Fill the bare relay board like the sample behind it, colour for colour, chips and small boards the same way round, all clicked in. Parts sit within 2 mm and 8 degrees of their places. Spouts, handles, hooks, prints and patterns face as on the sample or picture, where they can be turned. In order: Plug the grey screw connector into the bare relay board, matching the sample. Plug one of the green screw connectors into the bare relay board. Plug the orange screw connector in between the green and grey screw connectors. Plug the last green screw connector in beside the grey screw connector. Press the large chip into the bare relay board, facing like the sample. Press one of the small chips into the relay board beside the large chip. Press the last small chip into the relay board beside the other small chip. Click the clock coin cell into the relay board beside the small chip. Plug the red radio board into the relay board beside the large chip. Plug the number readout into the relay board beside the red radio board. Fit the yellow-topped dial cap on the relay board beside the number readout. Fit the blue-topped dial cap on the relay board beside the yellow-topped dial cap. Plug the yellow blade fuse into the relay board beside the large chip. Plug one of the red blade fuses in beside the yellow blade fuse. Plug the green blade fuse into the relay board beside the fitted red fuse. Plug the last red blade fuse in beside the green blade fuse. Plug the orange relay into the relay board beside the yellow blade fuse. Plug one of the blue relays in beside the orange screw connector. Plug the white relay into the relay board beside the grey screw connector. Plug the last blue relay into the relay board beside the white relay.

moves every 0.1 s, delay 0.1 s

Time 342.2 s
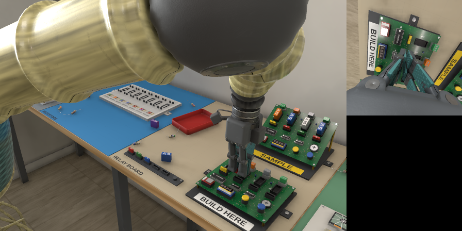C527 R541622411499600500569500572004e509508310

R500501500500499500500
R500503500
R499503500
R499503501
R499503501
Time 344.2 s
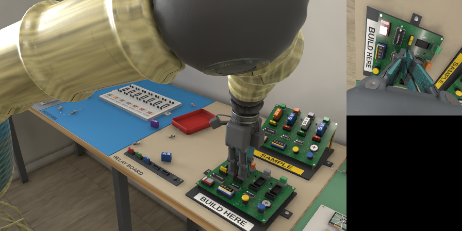C527 R541627411501600500568499573004e510508312

R499522500
hold
R499511500
R499504500
R499501500
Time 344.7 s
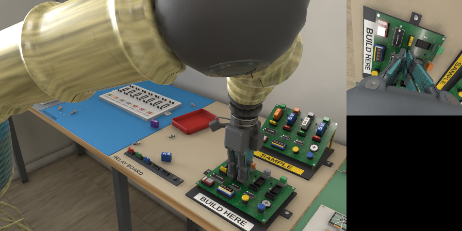C527 R541627411500600500568500573004e510509312

R499498500
hold
hold
R499499500
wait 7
R499499500500500500512
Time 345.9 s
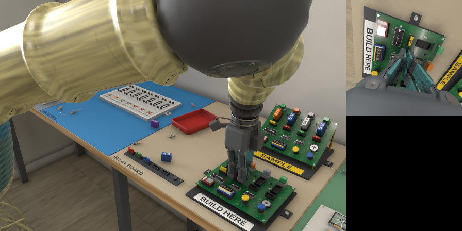C527 R541627411500600500568500573005e510509312

hold
hold
hold
hold
R500497500
R499493500
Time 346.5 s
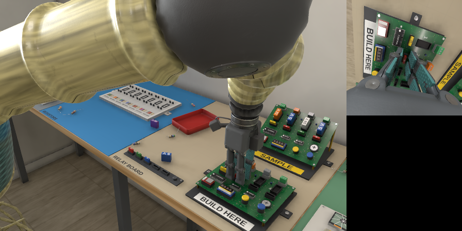C527 R541627411500600500568500573018e510509312

R498486501
R495480503
R486478507
R476480512e496489503
R465487518e500489512
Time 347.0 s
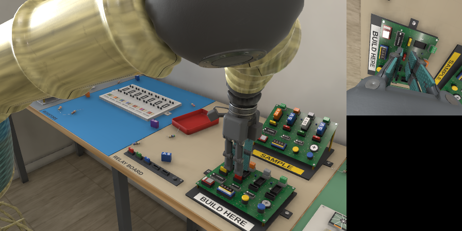C527 R537618413500600501568499573018e507504311

R457494523500501501500e502485519
R452498526e504483526
R450501526e505483531
R449504526e506483535
R449506526e506484539
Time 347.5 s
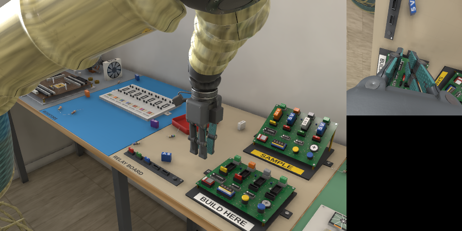C527 R510616427500600500569500572018e509494326

R450507526e506486544
R450507527e506487547
R450508527e505488551
R451509525e503490553
R455510522e502493551
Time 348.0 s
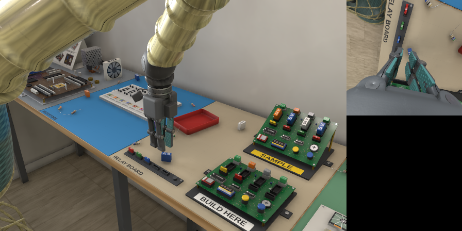C527 R486620440500600500569500572018e512486353

R463511519e502497545
R475511513e502502533
R486510508
R494507504
R499504501
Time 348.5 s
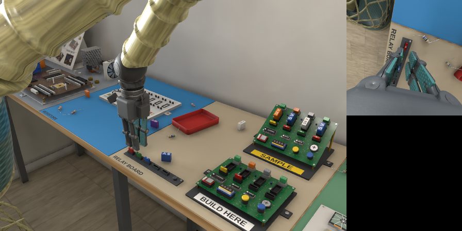C527 R471626447500600500569500572018e512486370

hold
R500500500
hold
hold
hold
hold
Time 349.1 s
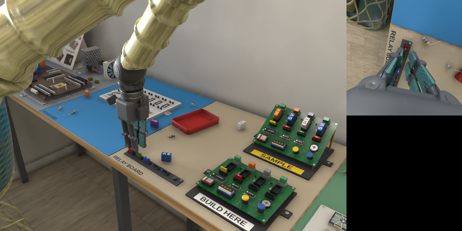C527 R471626447500600500569500572018e513486370

hold
R501501499
R502502498
R503505495
R504508493
R504510494
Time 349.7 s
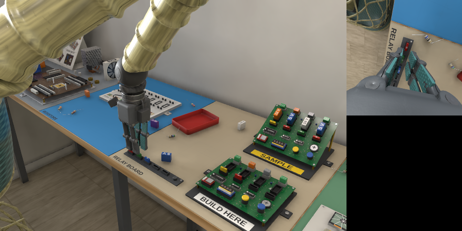C527 R473628445500600500569500572018e514488369

R503509496
R501506498
R500503499
R500501500
hold
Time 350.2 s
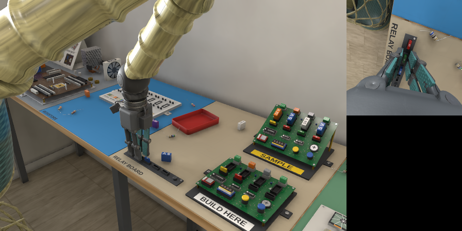C527 R474631444500600500569500572018e514489369

R500500501500500500482
hold
hold
hold
hold
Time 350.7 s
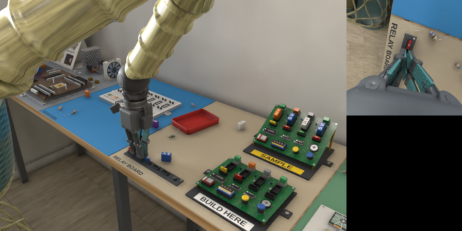C527 R474631444500600500569500572004e514489369

hold
R499499500
R499497500
R500491500e499498492
R502486499
R507481496
